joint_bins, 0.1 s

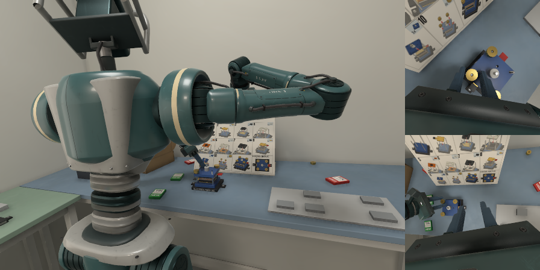R joints 82 70 -58 129 -96 91 45, 421 -258 306, 46 11 -88, 21 -98 -1, 36. L joints 43 12 -55 101 -137 84 5, 451 -62 93, 24 -43 -87, -86 -51 1, 34. Torso joints 490. Base. Camera -408 -415 419, 91 36 -20, 35 -93 -8

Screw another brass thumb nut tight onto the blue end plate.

128 128 128 128 128 128 128 83 136 122 125 119 132 140 129 79 128 128 128 128
